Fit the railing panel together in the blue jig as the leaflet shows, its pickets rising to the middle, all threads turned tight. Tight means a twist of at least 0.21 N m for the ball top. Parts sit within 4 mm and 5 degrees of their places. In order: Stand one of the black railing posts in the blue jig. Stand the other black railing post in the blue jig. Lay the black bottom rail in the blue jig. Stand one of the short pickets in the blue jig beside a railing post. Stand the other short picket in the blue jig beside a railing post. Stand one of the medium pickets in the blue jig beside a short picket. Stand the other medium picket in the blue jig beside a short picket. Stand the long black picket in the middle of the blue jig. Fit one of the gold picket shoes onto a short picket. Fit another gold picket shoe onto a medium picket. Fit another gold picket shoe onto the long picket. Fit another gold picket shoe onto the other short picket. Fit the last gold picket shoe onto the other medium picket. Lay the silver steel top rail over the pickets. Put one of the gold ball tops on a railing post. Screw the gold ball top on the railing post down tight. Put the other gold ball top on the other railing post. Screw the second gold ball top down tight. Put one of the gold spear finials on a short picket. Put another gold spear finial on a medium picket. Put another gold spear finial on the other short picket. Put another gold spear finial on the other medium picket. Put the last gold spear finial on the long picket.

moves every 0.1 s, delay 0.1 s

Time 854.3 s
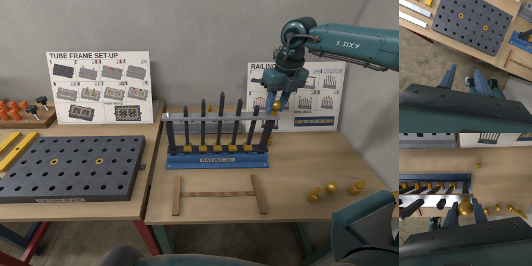C542 R560587368502600499599498516031e607529310 L409563288494594534598500518043e373521206 E479542

R500500500500553499500
R501500500500553499500
R500500500500553499500
R500500500500552499500e499496500
R500500500500553499500
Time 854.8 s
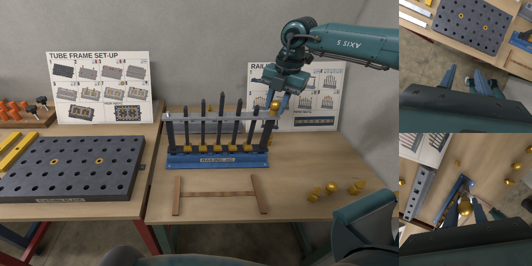C542 R560587368502600500568499427031e607528309 L409563288494594534598500518043e373521206 E479542

R500500500500553500500
R500499500500553500500
R500499500500553500500e498496501
R500499500500553500500
R500499500501550500500
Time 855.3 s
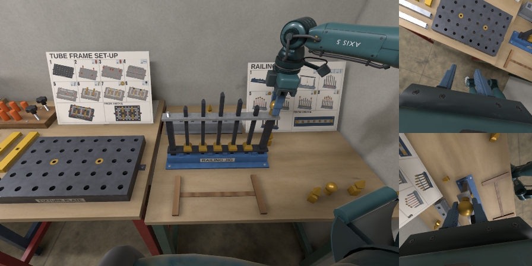C542 R560587368502600500477500403031e606527309 L409563288494594534598500518043e373521206 E479542

R500499500501533500500
R500499500500513500500
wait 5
R500498500
hold
hold
R500499500500500500510
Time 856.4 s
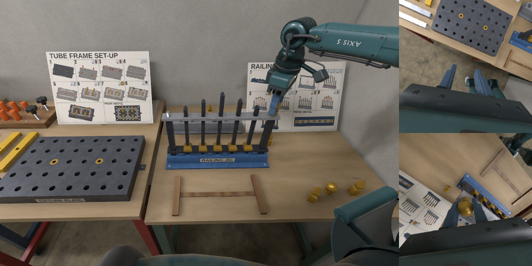C542 R560587368502600500442501419031e606527309 L409563288494594534598500518043e373521206 E479542

R500499500500497500500
R500500499500478500500
R500501499500459500500
R500501500500449500500e500499500
R500500500500447500500
